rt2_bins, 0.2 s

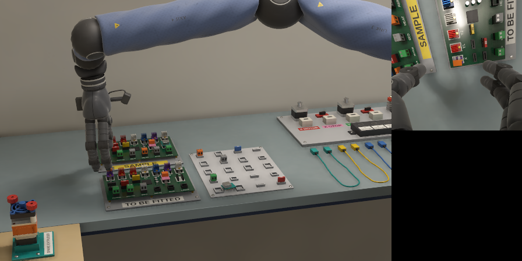R 989 76 81, -6 -5 -100, -51 86 -1, 99, tips 0 -66 177, 15 55 178, -15 56 178. Base. Camera 6 1234 774, 48 -78 -39, -85 -52 -1

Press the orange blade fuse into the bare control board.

0 128 128 128 128 128 128 120 128 132 128 128 122 128 128 122 128 128 128 128
